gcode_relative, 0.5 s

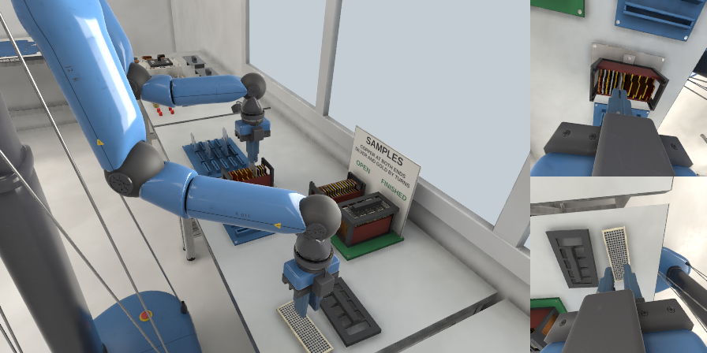R 396 -447 881, 0 0 -100, -99 -12 0, 20. L 493 63 926, 0 0 -100, -100 -1 0, 1. Base. Camera 122 -825 1478, 36 76 -54, 91 -41 2

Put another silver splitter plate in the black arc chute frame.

T2 G91 G1 X-0.5 Y0.1 Z-27.5 A0.0 B0.0 C0.0 S0.0
